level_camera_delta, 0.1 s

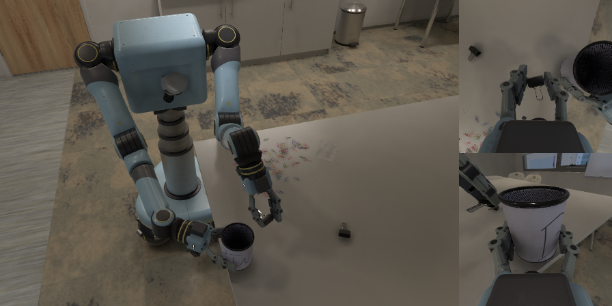R 13 816 501, 93 10 -35, -35 -1 -94, 78. L 91 765 567, 29 87 -40, -90 10 -43, 33. Camera 1614, -1 67 74, 100 2 0

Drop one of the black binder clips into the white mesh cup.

R500500500500500500492 L494489494500519500493
